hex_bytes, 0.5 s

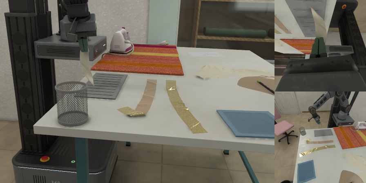R -173 160 892, 4 92 40, -99 9 -9, 1. Camera 1067, 1 33 94, 100 -3 0

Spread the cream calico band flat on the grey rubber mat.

800800800800800800FFF
